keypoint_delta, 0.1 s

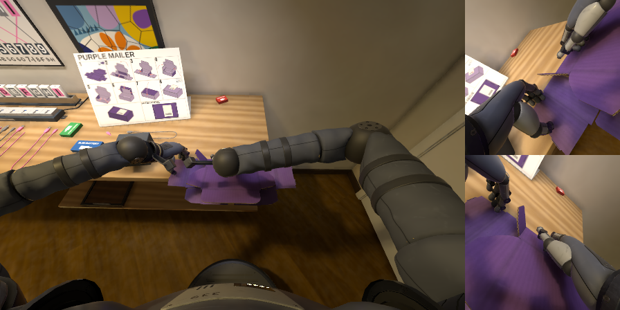R -25 546 344, 0 100 -5, 2 5 100, 0, tips 64 95 80, 23 80 104, 5 80 105, -14 77 103, -40 123 85. L -201 546 379, 0 100 0, -47 0 -88, 51, tips 15 -14 124, 21 -79 125, 4 -80 125, -12 -80 122, -27 -81 109. Base. Head 0 52. Camera 1363, 0 79 62, 100 0 0

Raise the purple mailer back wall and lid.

R501507506498497486498499486t500500500i500501501m500504506r500501502l500500500 L498513501497499491501502499t501503500i500499500m500499501r500500500l500500500 B500500500 E499500
